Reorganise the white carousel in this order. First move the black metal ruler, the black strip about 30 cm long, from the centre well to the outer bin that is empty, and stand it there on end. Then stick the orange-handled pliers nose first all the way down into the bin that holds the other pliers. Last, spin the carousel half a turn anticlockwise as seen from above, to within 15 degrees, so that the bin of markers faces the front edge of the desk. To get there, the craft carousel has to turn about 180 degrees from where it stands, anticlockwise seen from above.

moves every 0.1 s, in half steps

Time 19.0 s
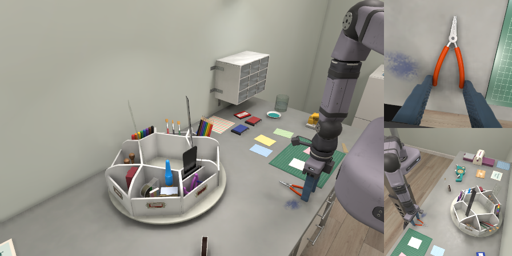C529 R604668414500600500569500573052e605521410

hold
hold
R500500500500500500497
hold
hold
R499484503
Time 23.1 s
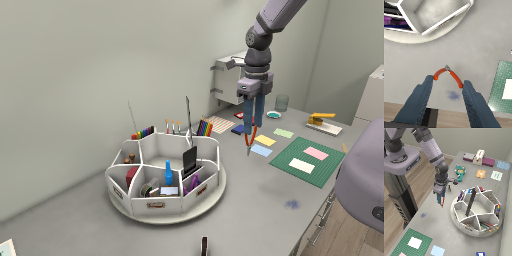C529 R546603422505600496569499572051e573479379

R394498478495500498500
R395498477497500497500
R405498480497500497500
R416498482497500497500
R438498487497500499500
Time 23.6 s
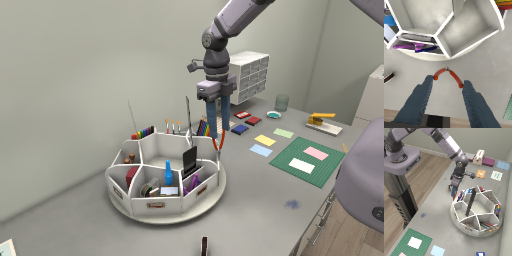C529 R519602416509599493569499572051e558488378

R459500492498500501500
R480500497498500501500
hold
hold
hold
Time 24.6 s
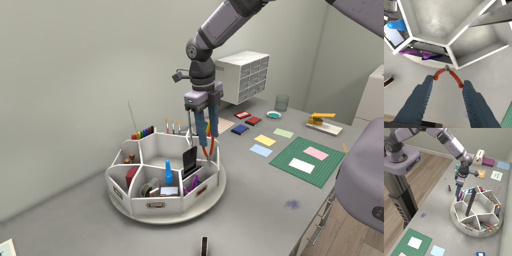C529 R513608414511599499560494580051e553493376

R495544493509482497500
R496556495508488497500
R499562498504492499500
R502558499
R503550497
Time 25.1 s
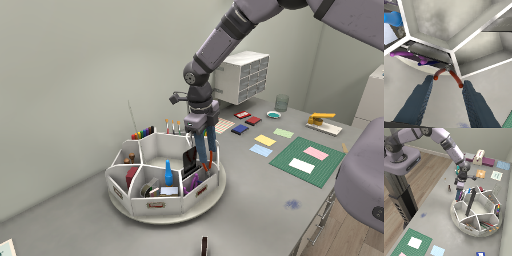C529 R513623413513599504553490584051e548500377

R503540497
R503530497
R501524497
R501520497500500500505
R500512500
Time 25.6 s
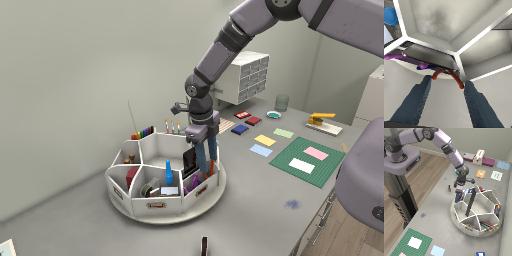C529 R513631413513599504553490584056e546505378

R497504499500500500505
hold
R499498498500500500505
R499500498
R497500497500500500505
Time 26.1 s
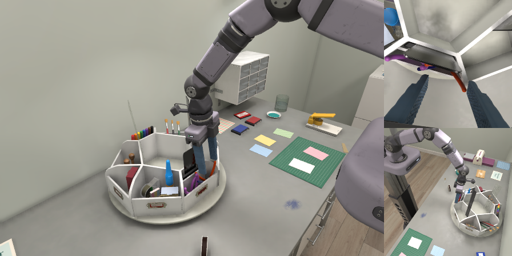C529 R513631412513599504553490584071e546505378

hold
R497500499500500500506
R497500499
hold
R499500498
hold
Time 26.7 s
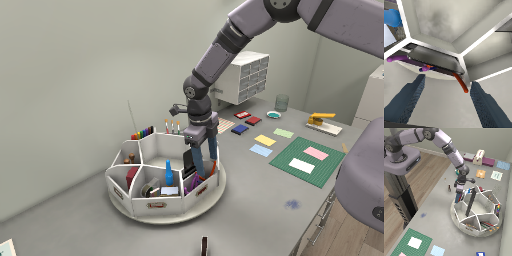C529 R512631412513599504553490584077e545506378

hold
hold
R501488497500500500497
R506480493
R510490486500500500497
R513506482500498500500
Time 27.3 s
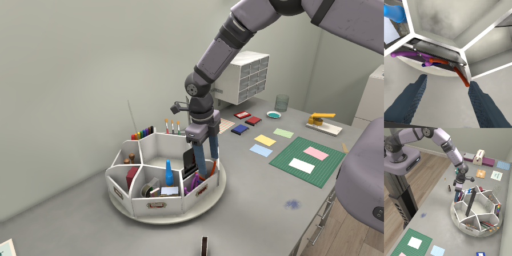C529 R513629409513599504553490584071e546503377

R510514488500498500497
R504516494
R502518499
R498518501
R498518501
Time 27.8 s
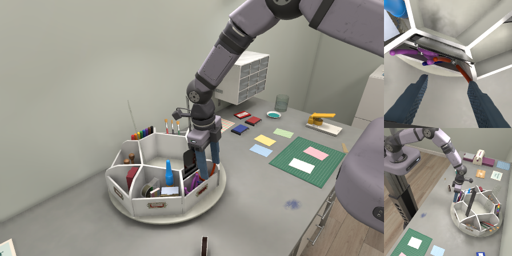C529 R514633408513599505552489585068e545504377

R500516500
R502512499500500500497
hold
hold
hold
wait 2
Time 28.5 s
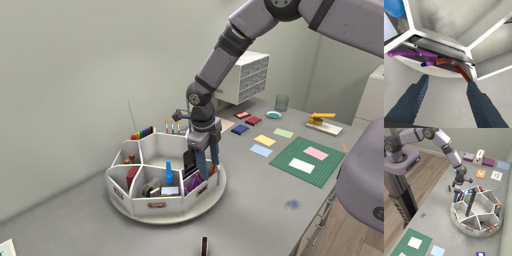C529 R514634409513599506552488585065e545505376

R499492496
R496476495496502501494
R490460491499508503500
R487454481499516503486
R483466472500524504500
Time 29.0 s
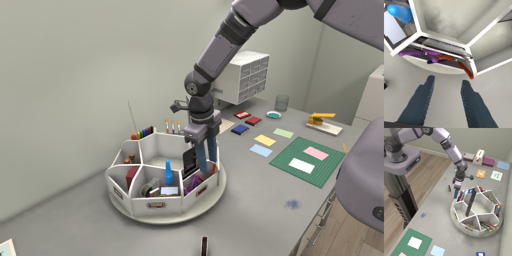C529 R512625406512599504559490580045e546500374

R481484471500532504488
R480492469500536504500
R478494470500536506492
R476496475500536506500
R470498481500536506497
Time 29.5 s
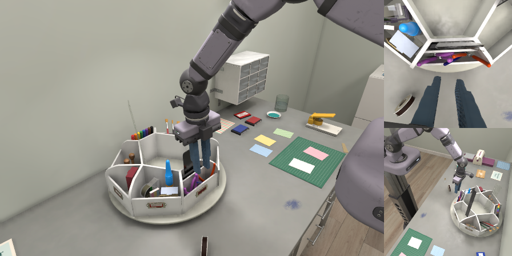C529 R506623398507600501582493556022e545497371

R466500489500534506500
R462502495500534506500
R457504499500536506500
R456506503500536506500
R459506505500532506500
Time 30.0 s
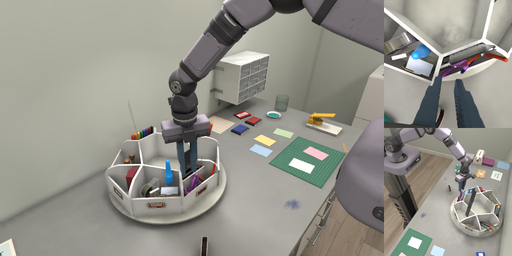C529 R495624397502600500597498526022e543501370

R465508504501526504500
R474514503501518504500
R485522501501510502500
R494516502501504502500
hold
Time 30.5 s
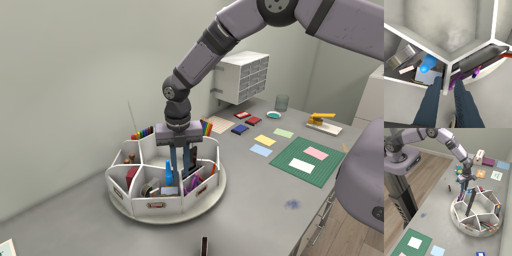C529 R490628398500600501599500514022e540506370

hold
R502500499
R500502500
R499510498500502500500
R499520498
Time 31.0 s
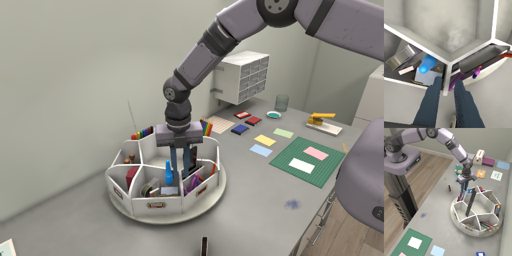C529 R490629398500600501599500514022e540507370

R501528497500502500500
R502528499
R504520500
R505512502
R504504500
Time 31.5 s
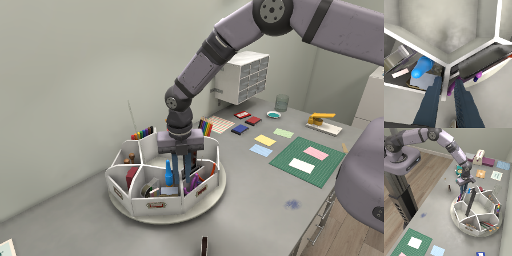C529 R491635398500600501599500513022e539510371

hold
R502500499
R503500501
hold
hold
R502500499
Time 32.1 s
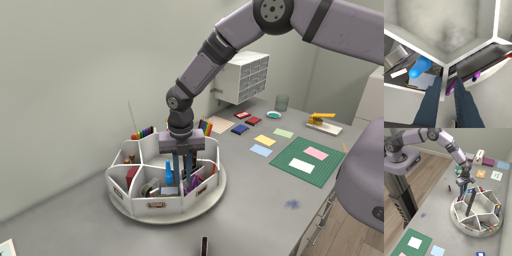C529 R492635398500600501599500513022e539510371

hold
R503500501
R503500503500498500500
R505500502500496500500
R507500502500496500500
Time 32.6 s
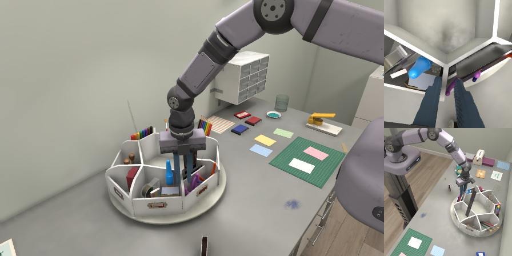C529 R492635398500600501599500514022e539510371

R508500504500494500500
R510500505500492500500
R510500505500492500500
R513500506499490498500
R516500509500488500500
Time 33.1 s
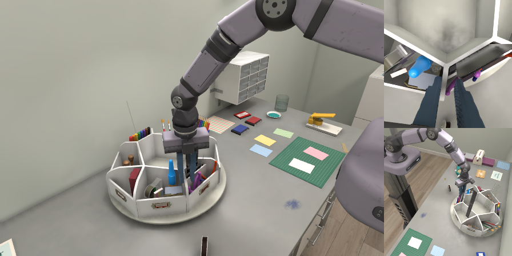C529 R495635399500600500598500522022e540509372

R519500512500486500500
R519500512500486500500
R519500510500486500500
R517500511500486500500
R518500513500486500500
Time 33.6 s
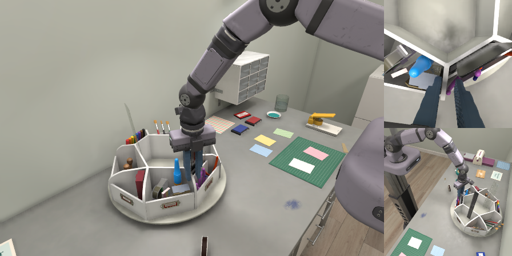C529 R500635402500600500594500534022e543507375

R518500513500486500500
R516500513499486498500
R516500515499486498500
R516500515500486500500
R516500515500486500500
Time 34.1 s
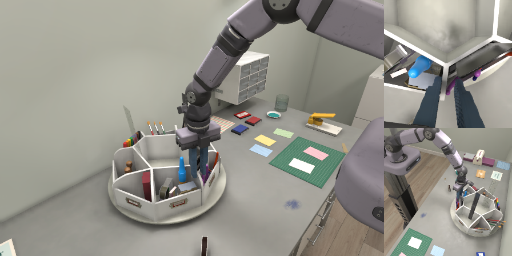C529 R504635406500600500589500547022e545506377

R514500516500486500500
R514500516500486500500
R514500514500486500500
R513500517500486500500
R513500517500486500500
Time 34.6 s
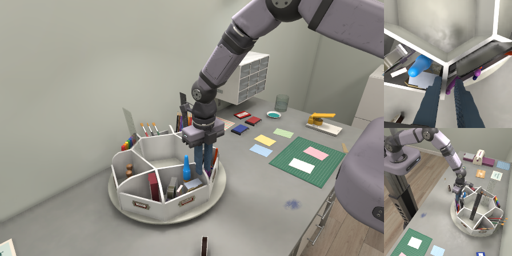C529 R508635410500600500582500558022e547506380

R513500517500486500500
R513500517502486499500
R511500519502486499500
R511500519500486500500
R511500519500486500500
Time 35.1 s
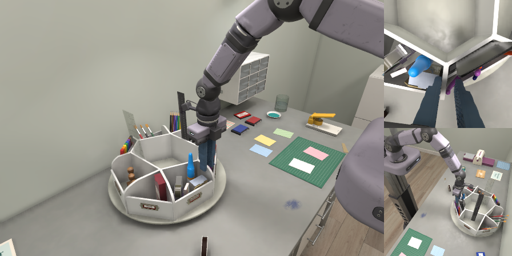C529 R512635415500600500573500568022e549506382

R511500517500486500500
R509500518500486500500
R509500518500486500500
R509500518500486500500
R506500517500488500500
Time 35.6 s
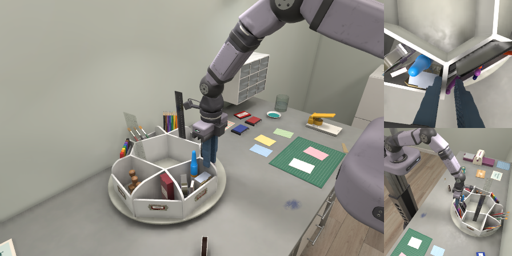C529 R514635420500600500563500577022e551507385

R506500515500490500500
R505500513500490500500
R504500511500492500500
R504500511500494500500
R503500509500494500500
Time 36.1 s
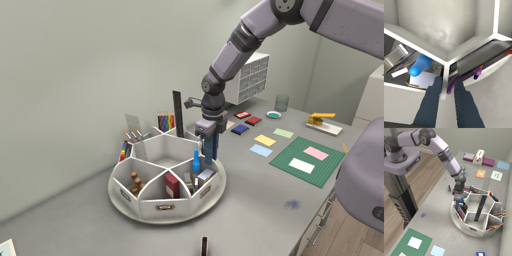C529 R515635424500600500556500583022e552508387

R503500508500494500500
R500500506502494499500
R500500506
R500500504500498500500
hold
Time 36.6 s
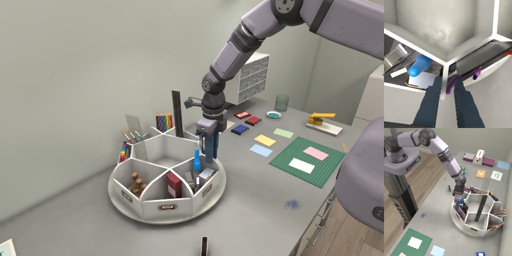C529 R516635425500600500553500585022e552509387

R501500502500498500500
hold
hold
R499484498
R498468494
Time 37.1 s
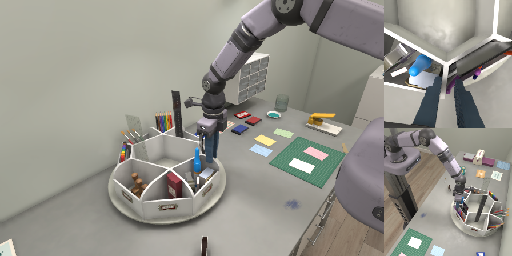C529 R516634426500600500552500585022e553508387

R494456483500508500500
R493456469500516500500
R491470459498526501500
R493486452498534501500
R492494450498536501500
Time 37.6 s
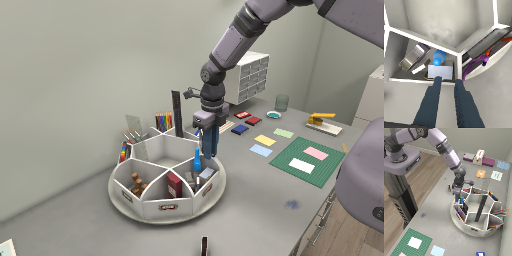C529 R514625417499600500567501574022e553498381

R492494450500536500500
R489494448498536501500
R488494449499536503500
R481496456499536503500
R476498458498536501500
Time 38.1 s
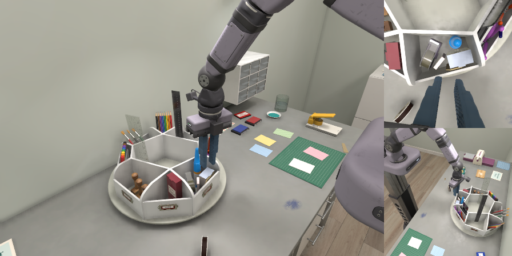C529 R511623404498600500588502548022e551494375

R466498461498536501500
R461498465500536500500
R457498469500536500500
R453500471499536503500
R451502471499536503500
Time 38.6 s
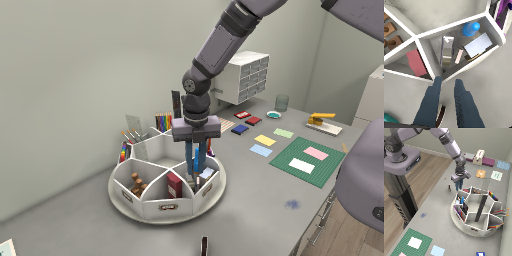C529 R500623394497600500599503516022e546495369

R452502473498536501500
R449500476498536501500
R448502481499536503500
R446504488501536502500
R446506492501536502500
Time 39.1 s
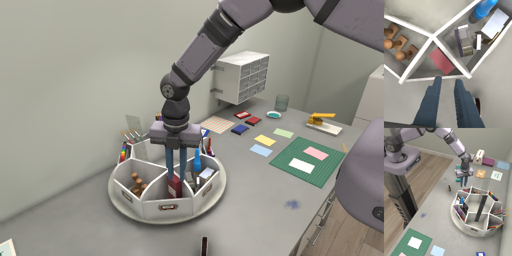C529 R486623388497600501598503482022e540501365

R445506497499536503500
R444508499499536503500
R443508502499536503500
R445508501501536502500
R449506500501532502500
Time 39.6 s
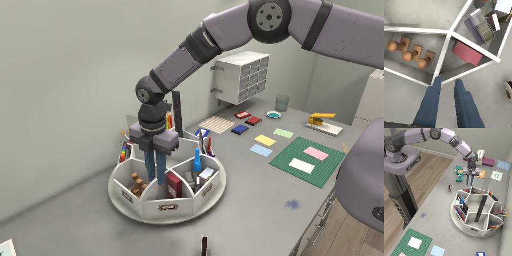C529 R471625388496600501586504450022e534514363

R455508500501528502500
R470516500499520503500
R483522500498510501500
R494516500
R498506501
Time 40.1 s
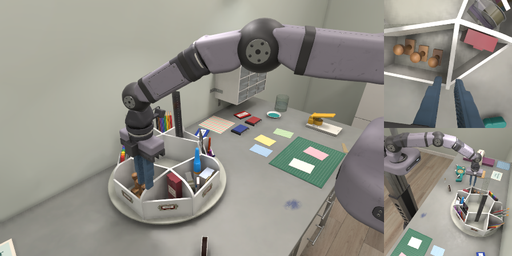C529 R464629388496600501578504437022e531525363

hold
hold
R500510500
R502522499
R503528497
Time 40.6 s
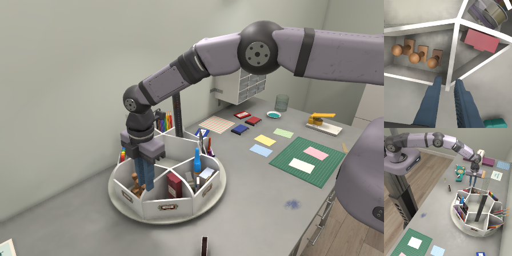C529 R465631388496600501578504437022e531526363

R501526497503498501500
R503520497
R503512497500500500500
hold
R502502499
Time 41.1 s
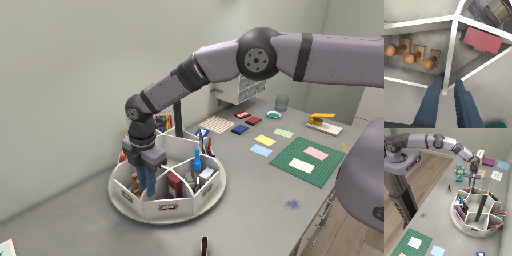C529 R465636387495600502578505438022e531528363

R502500499
hold
R502500499
R502500499
R502500499
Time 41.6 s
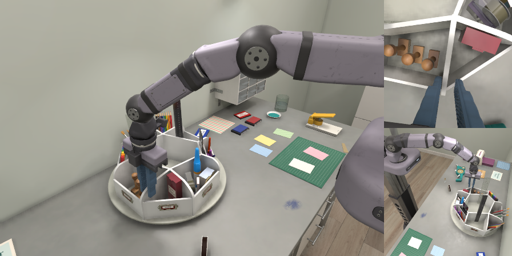C529 R466636387495600502578505438022e531528363

R501500497
R504500499
R504500499500498500500
R506500498500496500500
R508500499500496500500
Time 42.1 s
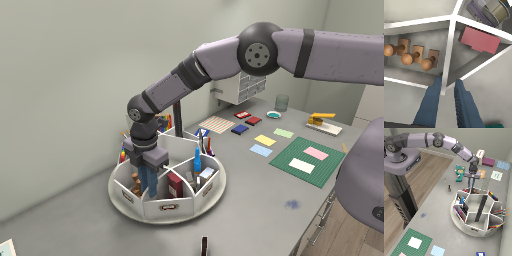C529 R466636387495600502579505439022e531526363

R510498498500494500500
R512498498500494500500
R516500498500492500500
R518500497500490500500
R523500498502488499500
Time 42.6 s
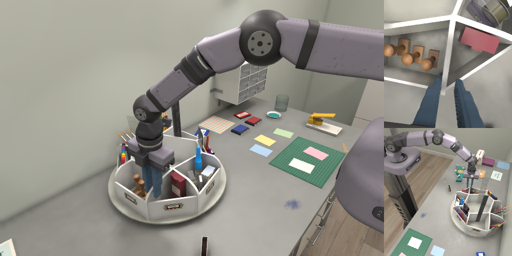C529 R470636386495600502583505445022e532521363

R525500499501486497500
R527500498499486498500
R525500499500486500500
R526500501500484500500
R526500501501484497500
